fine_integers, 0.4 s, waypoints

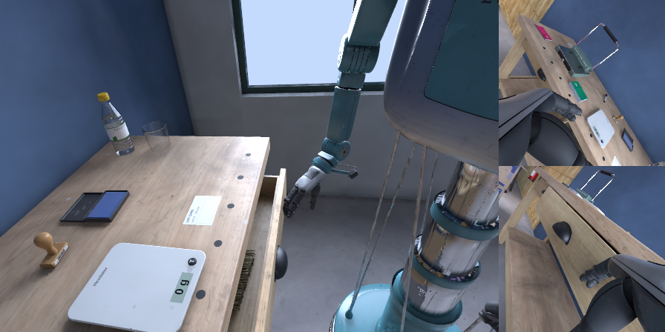R 157 -348 742, 34 3 -94, 94 1 34, 96, tips 15 -10 124, 24 103 125, 7 102 126. L 337 118 1151, 8 -99 -14, -92 -12 37, 96, tips 15 12 123, 21 -106 124, 4 -106 125. Camera 599 114 1369, -42 -70 -58, -82 56 -9
15686,-34802,74218,20310,20536,3918,9600,1489,-965,12381,2402,10285,12531,696,10227,12567,33676,11846,115059,15301,-9475,9306,9600,1516,1194,12311,2122,-10562,12426,406,-10615,12531

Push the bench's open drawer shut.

20225,-37906,72718,22904,17604,3336,9568,1490,-915,12348,2397,10284,12544,283,10379,12557,33666,11798,115095,15300,-9476,9304,9600,1514,1192,12312,2123,-10561,12426,406,-10614,12531
